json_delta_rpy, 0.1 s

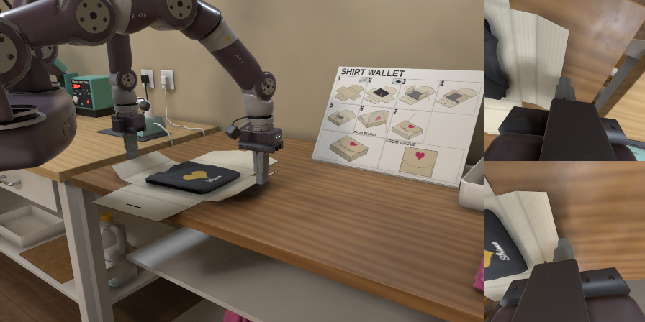R 555 -6 45, 1 0 -100, 63 -78 1, 0. L 268 349 44, 0 0 -100, -63 78 1, 0. Base. Camera 235 -951 397, 26 92 -29, 96 -29 -4

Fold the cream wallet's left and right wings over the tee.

{"right": {"position": {"x": -5.2, "y": 7.1, "z": 3.3}}, "left": {"position": {"x": 4.3, "y": -5.8, "z": 3.2}, "grip": 0.05}}
